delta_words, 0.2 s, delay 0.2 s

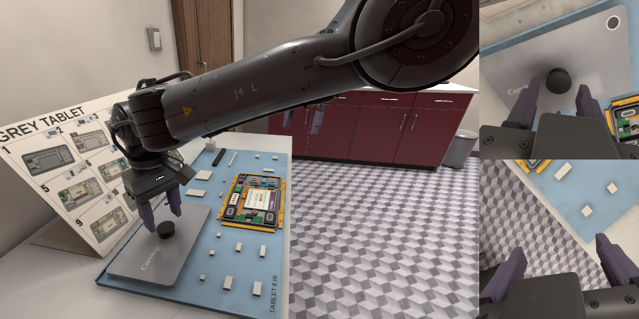R 198 257 712, -19 96 -20, -71 0 70, 94. L -164 323 358, 1 100 1, 67 -1 74, 50. Base. Camera 395, -1 47 88, 100 1 0

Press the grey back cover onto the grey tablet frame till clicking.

R right 0 L down 31 tipleft 1 B500500500
